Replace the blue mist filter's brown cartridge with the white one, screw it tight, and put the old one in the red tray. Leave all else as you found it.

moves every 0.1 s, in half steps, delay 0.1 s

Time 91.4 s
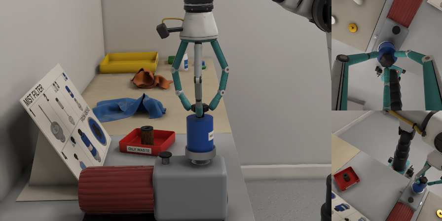C517 R514580509500600500500500600043t500472700i524514700m475514699e530509596

R502498499500368500500
R504498498500368500500
R502498499500368500500
R502498499500366500500
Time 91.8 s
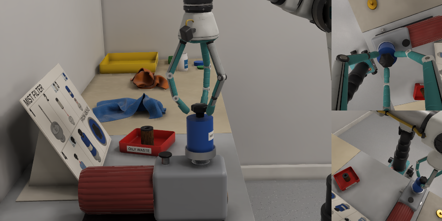C517 R514580509500600500428500570043t500472700i524514700m475514699e529512596

R502498499500366500500
R503498501500368500500e497512497
R503498501500368500500
R503500501500368500500
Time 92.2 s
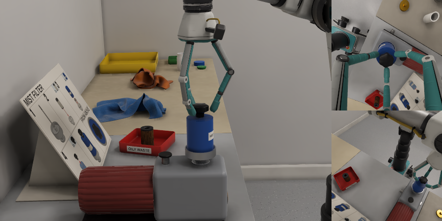C517 R513580509500600500400500496043t500472700i524514700m475514699e528515596

R504500498500368500500
R502498499500374500500
R504498498500412500500
R502498499
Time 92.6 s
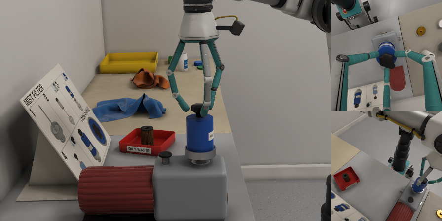C517 R514580509501600500432500426043t500472700i524514700m475514699e527517596

R502498499500486500500
hold
hold
hold
